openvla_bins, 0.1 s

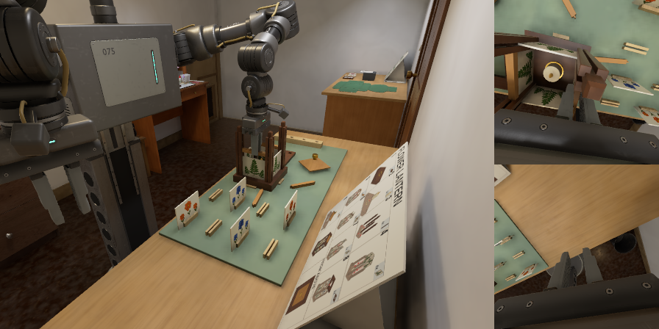R -247 62 376, 1 89 46, -69 34 -64, 22. L 31 -47 891, 0 89 46, -47 41 -78, 11. Base. Camera 1312, -1 -89 -46

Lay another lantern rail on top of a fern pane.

128 128 128 128 128 128 51 128 130 129 128 128 128 0 128 128 128
